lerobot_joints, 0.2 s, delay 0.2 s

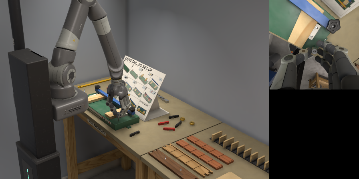R joints -23 25 -25 142 28 19 29, 390 -13 98, 1 -3 -100, 43 -90 3, 16, tips 0 -20 176, 30 16 177, 0 20 179, -30 15 177. Torso joints 880. Base. Camera -738 -1483 1053, 59 70 -40, 76 -65 0
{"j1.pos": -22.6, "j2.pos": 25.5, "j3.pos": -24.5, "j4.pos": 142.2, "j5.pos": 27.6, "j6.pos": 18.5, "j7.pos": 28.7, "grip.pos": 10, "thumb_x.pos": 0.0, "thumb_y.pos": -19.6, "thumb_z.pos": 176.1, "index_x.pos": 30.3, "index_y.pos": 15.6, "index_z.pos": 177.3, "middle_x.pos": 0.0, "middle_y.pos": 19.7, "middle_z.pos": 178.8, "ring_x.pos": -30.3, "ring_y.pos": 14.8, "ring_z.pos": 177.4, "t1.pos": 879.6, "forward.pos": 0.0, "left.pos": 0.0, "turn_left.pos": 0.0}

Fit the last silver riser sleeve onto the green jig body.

{"j1.pos": -19.8, "j2.pos": 27.3, "j3.pos": -21.5, "j4.pos": 141.9, "j5.pos": 30.1, "j6.pos": 16.2, "j7.pos": 27.4, "grip.pos": 1, "thumb_x.pos": 0.0, "thumb_y.pos": -16.3, "thumb_z.pos": 175.0, "index_x.pos": 30.3, "index_y.pos": 15.6, "index_z.pos": 177.3, "middle_x.pos": 0.0, "middle_y.pos": 13.5, "middle_z.pos": 176.5, "ring_x.pos": -30.3, "ring_y.pos": 15.4, "ring_z.pos": 177.4, "t1.pos": 879.6, "forward.pos": 0.0, "left.pos": 0.0, "turn_left.pos": 0.0}
